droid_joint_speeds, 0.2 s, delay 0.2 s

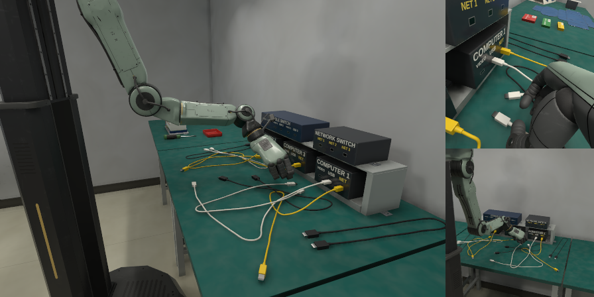R joints -9 12 72 -38 -63 105, 668 -18 841, 39 13 -91, 24 -97 -3, 11, tips 22 35 128, 23 78 130, 8 52 89, -13 48 79. Torso joints 794. Base. Camera 392 -838 1211, 6 95 -30, 100 -7 -2

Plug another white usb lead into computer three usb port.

[0.00, 0.00, 0.00, 0.00, 0.00, 0.00, 0.90, 0.000, 0.000, 0.000, 0.000, 0.000, 0.000, 0.000, 0.000, 0.000, 0.000, 0.000, 0.000, 0.000, 0.000, 0.000, 0.00]
